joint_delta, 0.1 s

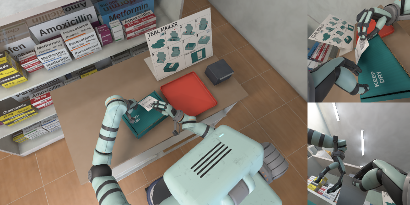R joints 17 23 -28 108 17 19 7, 509 -45 875, 70 69 -19, 27 -1 96, 0, tips 13 35 103, 17 43 105, 3 44 104. L joints 58 23 -24 95 87 -115 32, 546 60 844, -9 13 -99, -56 81 16, 35, tips 13 -16 105, 17 -63 106, 3 -63 105. Torso joints 172. Base. Camera 177 127 1719, 38 -19 -91, -46 -89 0

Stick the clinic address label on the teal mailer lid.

R497501493485491522496500t502509496i499492496m501496497 L495491496489482515486501t500500500i500500500m500501500 B500500500
